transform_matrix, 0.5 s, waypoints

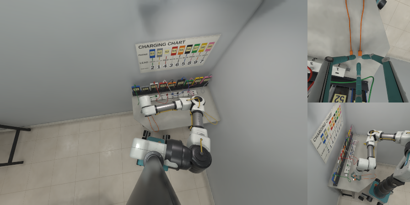R 346 153 64, 13 10 -99, -12 99 8, 23, tips 0 -18 199, 15 9 200, -16 9 200. Base. Camera 38 8 1077, 35 7 -93, 20 -98 0
matrix: -0.984 -0.120 0.135 0.346 -0.107 0.989 0.097 0.153 -0.145 0.081 -0.986 0.064; gripper: 0.023; thumb: 0.000 -0.018 0.199; index: 0.015 0.009 0.200; middle: -0.016 0.009 0.200
base: 0.000 0.000 0.000

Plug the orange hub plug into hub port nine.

matrix: -0.984 -0.114 0.134 0.345 -0.100 0.989 0.105 0.158 -0.145 0.090 -0.985 0.013; index: 0.016 0.009 0.200; middle: -0.015 0.009 0.199
